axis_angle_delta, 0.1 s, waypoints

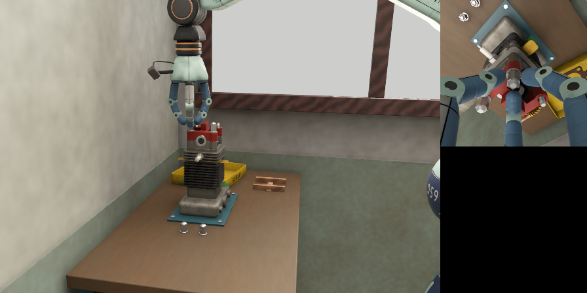R 617 -148 238, -1 -1 -100, 10 -100 1, 20, tips 0 -18 147, 15 9 147, -16 9 147. Base. Camera 520 792 411, 2 -97 -25, -100 -3 1

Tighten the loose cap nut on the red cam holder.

position: 0.0 0.0 -0.4; rotation: 0.01 0.00 1.00 20.7; gripper: 1.9; thumb: 0.0 0.0 0.0; index: 0.0 0.0 0.0; middle: 0.0 0.0 0.0
base: 0.0 0.0 0.0
